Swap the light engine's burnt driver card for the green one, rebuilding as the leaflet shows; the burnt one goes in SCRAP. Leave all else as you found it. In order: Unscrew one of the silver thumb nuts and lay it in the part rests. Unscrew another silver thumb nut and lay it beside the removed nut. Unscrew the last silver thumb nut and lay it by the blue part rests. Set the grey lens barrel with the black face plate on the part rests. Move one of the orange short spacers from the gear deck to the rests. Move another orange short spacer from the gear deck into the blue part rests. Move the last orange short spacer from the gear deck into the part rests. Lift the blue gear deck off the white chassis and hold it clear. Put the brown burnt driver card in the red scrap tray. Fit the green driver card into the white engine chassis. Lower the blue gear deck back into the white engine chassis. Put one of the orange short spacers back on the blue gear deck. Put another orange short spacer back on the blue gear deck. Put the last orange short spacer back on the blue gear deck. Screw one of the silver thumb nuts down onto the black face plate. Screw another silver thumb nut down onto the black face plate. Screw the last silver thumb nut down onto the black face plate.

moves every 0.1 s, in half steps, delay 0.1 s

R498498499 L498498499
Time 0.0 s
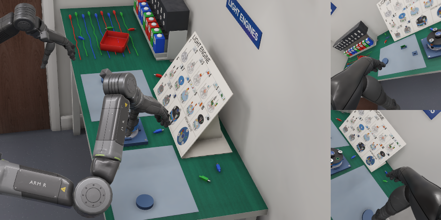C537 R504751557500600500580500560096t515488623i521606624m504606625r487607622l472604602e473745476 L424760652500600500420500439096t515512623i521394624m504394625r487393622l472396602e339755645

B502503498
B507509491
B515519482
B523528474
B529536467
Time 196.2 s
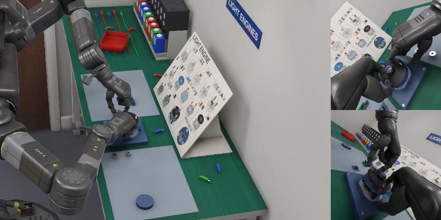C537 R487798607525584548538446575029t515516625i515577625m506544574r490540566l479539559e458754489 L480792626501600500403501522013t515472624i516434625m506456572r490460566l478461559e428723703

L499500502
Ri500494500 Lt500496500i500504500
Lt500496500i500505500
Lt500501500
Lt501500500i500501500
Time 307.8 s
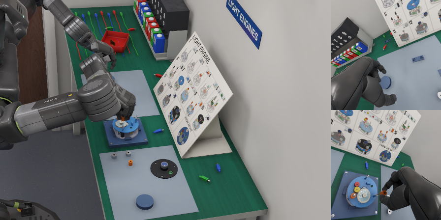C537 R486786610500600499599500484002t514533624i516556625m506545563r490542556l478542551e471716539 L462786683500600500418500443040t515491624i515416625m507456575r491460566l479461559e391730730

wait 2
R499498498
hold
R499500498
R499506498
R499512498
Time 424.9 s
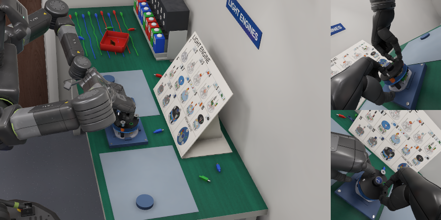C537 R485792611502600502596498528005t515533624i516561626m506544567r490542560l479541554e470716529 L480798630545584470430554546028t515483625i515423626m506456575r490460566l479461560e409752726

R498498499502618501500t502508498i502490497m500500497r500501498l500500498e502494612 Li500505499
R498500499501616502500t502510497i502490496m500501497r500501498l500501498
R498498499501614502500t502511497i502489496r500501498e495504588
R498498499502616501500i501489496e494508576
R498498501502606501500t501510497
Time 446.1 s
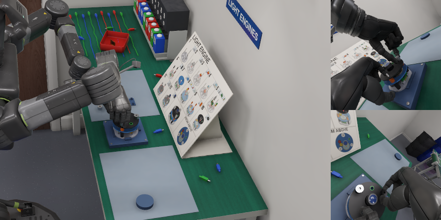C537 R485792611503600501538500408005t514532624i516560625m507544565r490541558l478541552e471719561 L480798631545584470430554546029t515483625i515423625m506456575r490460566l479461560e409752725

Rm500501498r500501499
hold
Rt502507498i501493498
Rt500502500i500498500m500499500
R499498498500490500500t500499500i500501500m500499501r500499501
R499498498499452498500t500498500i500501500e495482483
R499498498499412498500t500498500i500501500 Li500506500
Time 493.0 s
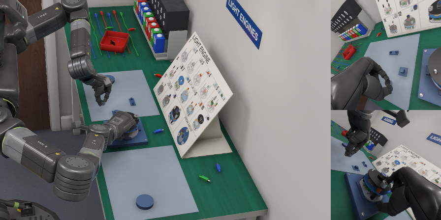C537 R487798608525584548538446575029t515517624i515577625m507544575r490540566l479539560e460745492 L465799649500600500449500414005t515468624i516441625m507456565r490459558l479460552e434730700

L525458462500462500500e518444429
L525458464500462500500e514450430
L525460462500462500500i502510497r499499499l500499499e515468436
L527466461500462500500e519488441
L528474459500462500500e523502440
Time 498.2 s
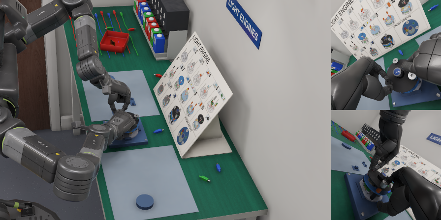C537 R487798608525584548538446575029t515517624i515576625m507544575r490540566l479539560e460745492 L481792627500600501407500462005t517467624i516440626m507455563r490457556l478458550e437718688

L496500501498598501500
L496498501500592500500e459528569
L498498501500560500500
hold
hold
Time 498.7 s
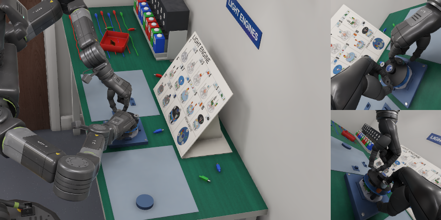C537 R487798608525584548538446575029t515517624i515577625m507544575r490540566l479539560e460745492 L481792627501600501405500530005t517467624i516439626m507455563r490457556l478458550e427723705

Ri501494500 L498498501498500501500
hold
Ri501494500 Lt499491497i501512495
Lt500496499i501506498
L498500501t501500500i501500500
L496500501501478502500t500501500i500499501
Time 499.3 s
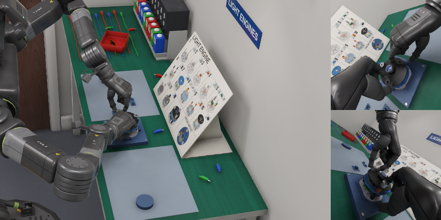C537 R487798608525584548538446575029t515517624i515577626m507544575r490540566l479539560e460745492 L481792627500600500405500531006t516468624i516439625m507455563r490457556l478458550e426724706

L496500501501442502500t500501500i500498500e526480458
L498498499500414500500t500502500i500498500
L500498500501402498500t500503500i500498499e545474421
L500498500502398499500i500498500
Ri500494499 L498498501502398499500m500501504r500501502l500501501e543486409
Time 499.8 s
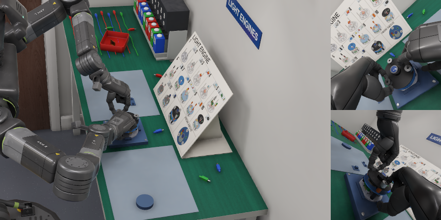C537 R487798608525584548538446575029t515517624i515577626m507544575r490540566l479539560e460745492 L481792627500600500404500473010t517470624i516436625m507455563r490457556l478458550e433720695

L498498501500400500500t499501500i499499500m500501506r500502506l501502505
L499498502501400498500m500500506r500501504l500502504
L498498501502400499500m500500504r500502504l501502506e529508426
L498498501500400500500t499501500m499499504r500501505
L498498501500400500500m499500502l501500504e516500431
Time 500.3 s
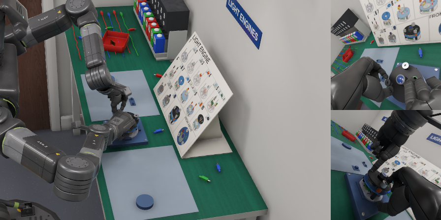C537 R487798608525584548538446575029t515517624i515577625m507544575r490540566l479539560e460745492 L481792627500600501459501409012t516472624i515434626m507456570r490460561l478461556e442720675

L498500501500402500500m500500502r500499503l500500502e520522451
L500496500501420498500m500500502r500500502e519538472
L499498502500458500500r500500501
Lm500500502
hold
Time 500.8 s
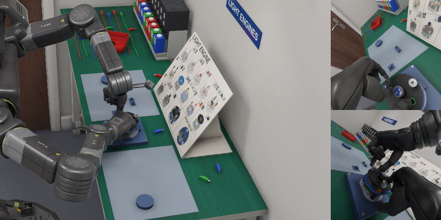C537 R487798608525584548538446575029t515517624i515577625m507544575r490540566l479539560e460745492 L481792627500600501519501402012t515472624i515434626m506456573r490460566l478461559e447725665

hold
Lt500498500i500503500
L500500500t500495500i501506500
Ri501494500
Lt500496500i501506500
Lt500500499i500502500
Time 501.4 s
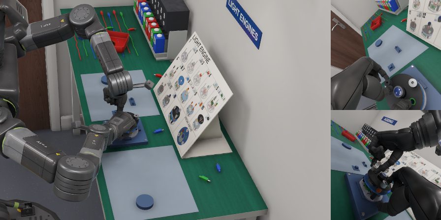C537 R487798608525584548538446575029t515517624i515577625m507544575r490540566l479539560e460745492 L481792627500600501519501402007t515469624i516438626m506456574r490460566l478461559e447725665

L496498501500508500500t500496499i500506498m500500499
L498498501500538500500t501491497i501510496m500500497r500500497l501499498e491478507
L498498501500574500500t501488497i502511496e482460517
L498498501500596500500m500500497r500500497l501499497
L496498501498600501500i502511496m500500497r500500497
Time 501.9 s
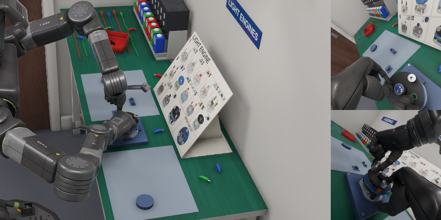C537 R487798607525584548538446575029t515517624i515577626m507544575r490540566l479539560e460745492 L481792627500600501495501400005t516468624i516440625m506456572r490460564l479460558e445722667

Ri501494499 L499498502498598501500m500500497l500500498
L499498502500598500500t500490497m500500497r500500497l500500498
L498498501500598500500
L498498501500598500500m500500497r500499497l500499498
L496498501498600501500
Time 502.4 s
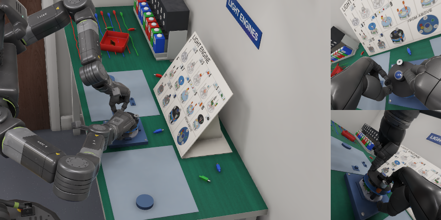C537 R487798608525584548538446575029t515517624i515577625m507544575r490540566l479539560e460745492 L481792627500600501421500438005t515468624i516440625m507456568r490460560l479460554e439718683

L496498501500598500500m500500497r500499498l500499498e456516587
L497498503500600500500
L499496502500592500500m500499498r500499498l500499498e458520566
L499496502498560501500
hold
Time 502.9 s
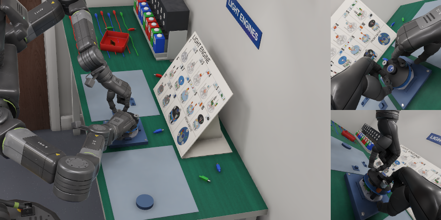C537 R487798608525584548538446575029t515517624i515577625m507544575r490540566l479539560e460745492 L481792627500600501402500518005t515467624i516440625m507456564r490459557l478459552e428723703

Ri500494500 Lm500500499r499498499
hold
L498498501500500500500
Lt500495499i501506499r500501500
Lt500501500i500501500m500500501
L496496501500478500500i500499500
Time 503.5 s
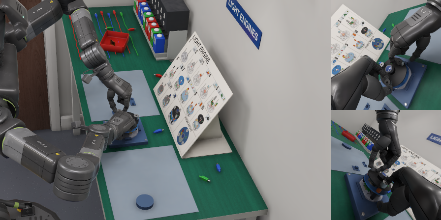C537 R487798608525584548538446575029t515517624i515577626m507544575r490540566l479539560e460745492 L481792627500600501404500529006t515468624i516439626m507455563r490457556l478458551e427724705

L496498501500442500500t500502500i500499500
L498498501500414500500t500502500i500498500e538476435
L500498500500402500500i500499499
L500498500502400499500i500499499
Ri501494499 L498498501502400499500t500501500i500498500m500501503r500501503l500501501e543488409
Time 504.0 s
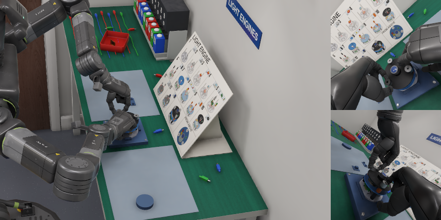C537 R487798608525584548538446575029t515517624i515577626m507544575r490540566l479539560e460745492 L481792627500600500404500472010t515470624i516437625m507455563r490458556l478458551e433720695

L498498501502398499500t500501500i499498500m500501507l501502505
L498498501500398500500m500502507r500501507l500501504
L498500501500400500500t500501500m500500505l501502504e529510426
L499498502500402500500m499501503l501502503
L499498502502402499500m499500502r500500502l501501503e515502436
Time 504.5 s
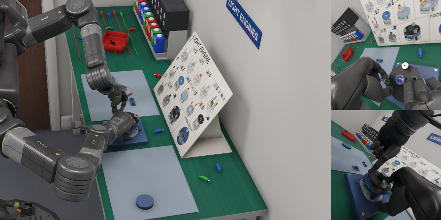C537 R487798608525584548538446575029t515517624i515577625m507544575r490540566l479539560e460745492 L481792627500600500459500409011t515471624i515434625m507457571r490459563l478461556e442720675

L498500501499402498500m500500502r500500502e518528453
L498498501501420498500m500499502r500500502l500500502e519538472
L499498502500458500500r500500502
L499498502500488500500l500500501
Ri501494500
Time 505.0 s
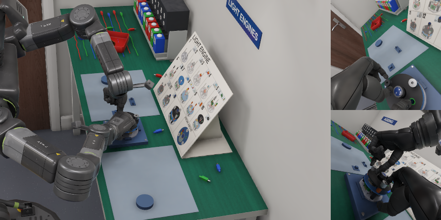C537 R487798608525584548538446575029t515517624i515577625m507544575r490540566l479539560e460745492 L481792627500600501519501402011t515472624i515434625m506457574r490459566l479461559e447726665

hold
Lt500498500i500501500
Lt500496500i500504500
L496498501
Lt500497500i500504500
Lt500502500i501504500
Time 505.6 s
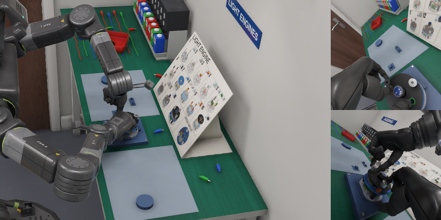C537 R487798607525584548538446575029t515517624i515577626m507544575r490540566l479539560e460745492 L481792627500600501519501402007t515469624i515437625m506456574r490459566l479461559e447726665

Li501504500
L499500502500508500500t500497499i500502499
Ri500494499 L498500501500540500500t500492499i500506498m500500498r500500498l500499498e485464500
L498498501500574500500t501491498m500500497r500500497l501500497e475440507
L498496501500594500500t500493499i501507498m500500497l501499497e470440525
Ri500494500 L499498502498598501500t500493498i502508497m500500497r500500497l501499497e477474552
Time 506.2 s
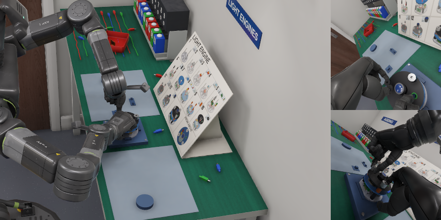C537 R487798608525584548538446575029t515517624i515577625m507544575r490540566l479539560e460745492 L481792627500600501495501400005t516468624i515439625m506456572r490459564l479461558e444720666

L499498502498598501500t499493498i501509497m500500497r500500497
R498504501 L499498502500598500500t499492498m500500497l500500498
L498498501500600500500i501509497m500500497r500500497l500500498
L498498501500600500500m500500497l500500498e465502582
Ri501494499 L498498501500598500500t499491497i502510497m500500497r500499497l500499498
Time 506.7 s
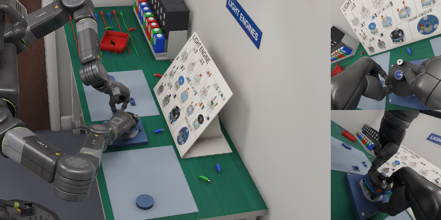C537 R486798608525584548538446575029t515517624i514577626m507544575r490540566l479539560e460745492 L481792627500600501421500438005t516467624i516439625m506456568r490459560l479460554e438716682

L496498501500598500500m500500497l500499498
L496498501500598500500t500490497i502511497m500500497r500499498e456522583
L499498502500594500500m500499498r500499498l500499499
L498496501500562500500
Ri501495500 Lt499491497r499499499
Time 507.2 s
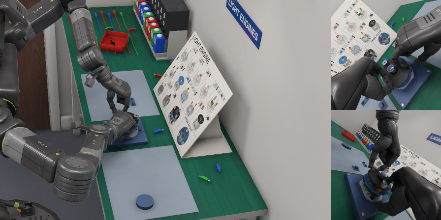C537 R487798608525584548538446575029t515517624i515576625m507544575r490540566l479539560e460745492 L481792627500600501402500518005t516467624i516439625m506456563r490458557l478459551e428720702

L498498501
hold
hold
Lt500495499i501506499
L498498501498492501500t501500500i500501500
L498498501500454500500t500501500i500499500e525510477
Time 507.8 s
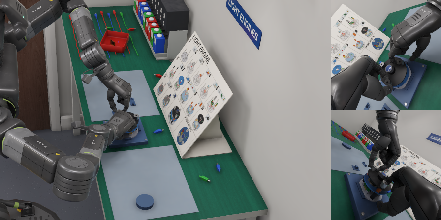C537 R487798607525584548538446575029t515517624i515577626m507544575r490540566l479539560e460745492 L481792627500600501404500529005t515467624i516439625m506455563r490458556l478458551e427721704

L498498501500412500500t500502500i500498500
L498498499500386500500t500502500
L498498501500380500500t500502500i500498500e554482396
Ri501495499 L498498501502380499500t500502500m500501503r500501502l500501502
L498498501502380499500r500502502e541488393
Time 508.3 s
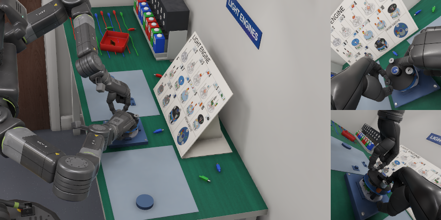C537 R487798607525584548538446575029t515517624i515577626m507544575r490540566l479539560e460745492 L481792627499600500408499461010t516470624i516436626m506455563r489458556l478458551e436720690

L498498501502380499500i499499500m500500504r500502506l500501503
L499496502502380499500m500500504l500500503e528508415
L499498502502382499500t499501500m500500504l501501505e523512425
L498498501502388499500m500499504r500500502e522532450
L498498501502426499500t500501500m500500502r500500502l501501503
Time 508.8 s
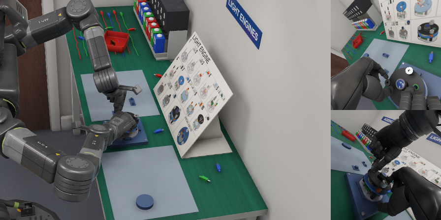C537 R487798607525584548538446575029t515517624i515577625m507544575r490540566l479539560e460745492 L481792627500600500486500401011t515471624i515434626m507456569r490460562l478459556e444721668

Ri500494500 L497500503m500500502l501501502
Lm500500502r500500502
Lr500500502
Lm500500502
Ri501494500 Lt500496501i501507500m500501502
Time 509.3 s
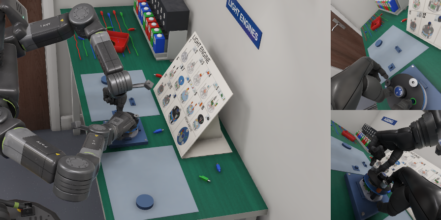C537 R487798607525584548538446575029t515517624i515577625m507544575r490540566l479539560e460745492 L481792627500600501518501402012t515472624i515434626m507456572r490460565l479461559e446725665

hold
Lt500495500i501507500
hold
Ri501494499 Lt500494498i500506498
L498500501t500490497i501510496m500500497r500499498l500499498
L498500501500524500500t501487496i502513495r500500497l501500497
